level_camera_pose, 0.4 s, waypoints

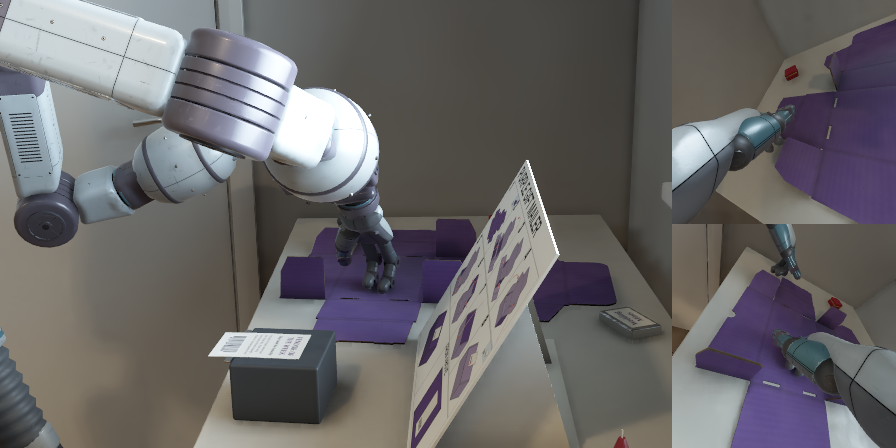R 25 534 1449, -5 99 -15, 44 16 88, 0, tips 83 118 98, 33 100 130, 7 103 136. L -37 508 1754, -3 100 -2, -83 -3 -56, 0, tips 83 -118 98, 33 -100 130, 7 -105 138. Base. Camera 543, -1 27 96, 100 4 0
R506634612495599485544516588000t500500500i500500500m500500500 L491627688497600498417497444000t500500500i500500500m500500500 B500500500

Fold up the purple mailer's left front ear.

R505639611490597479543524587000m501515509 L491634689497600498417496444000
